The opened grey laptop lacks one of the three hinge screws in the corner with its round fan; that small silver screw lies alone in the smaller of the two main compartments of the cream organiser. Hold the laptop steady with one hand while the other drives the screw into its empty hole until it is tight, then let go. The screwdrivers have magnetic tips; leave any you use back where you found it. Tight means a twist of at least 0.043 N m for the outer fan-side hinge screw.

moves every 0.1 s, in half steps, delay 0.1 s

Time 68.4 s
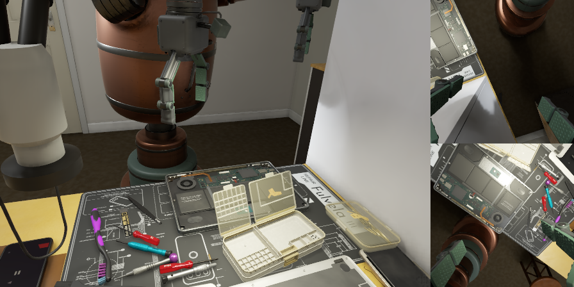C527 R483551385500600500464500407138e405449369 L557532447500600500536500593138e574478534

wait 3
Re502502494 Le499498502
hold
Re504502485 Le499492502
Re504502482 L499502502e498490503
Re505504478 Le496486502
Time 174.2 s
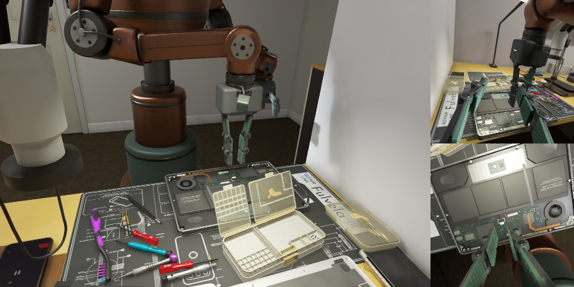C527 R512583401501600500404500472030e426520423 L531565430489505401401508512060e499519564

R500474500
hold
hold
R500498500
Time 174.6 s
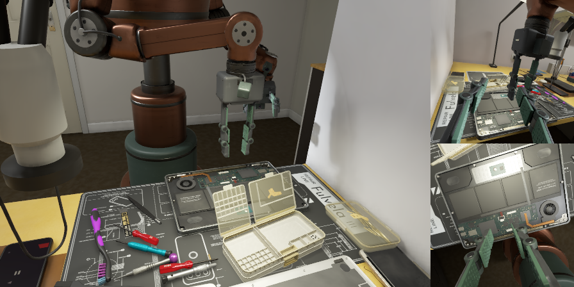C527 R512579401500600500404500472040e426520423 L531565430489505401401508512060e499519564

hold
hold
hold
hold
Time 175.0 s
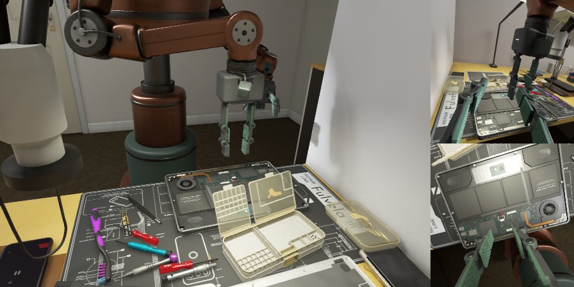C527 R512579401500600500404500472040e426520423 L531565430489505401401508512060e499519564

hold
hold
hold
hold
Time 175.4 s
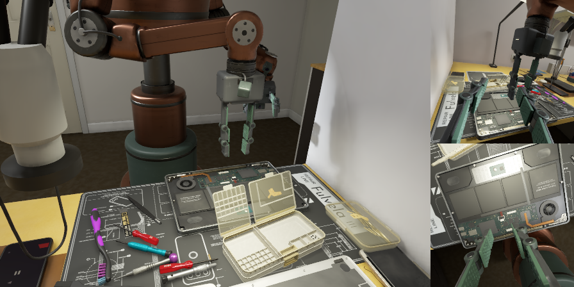C527 R512579401500600500404500472040e426519423 L531565430489505401401508512060e499519564

done
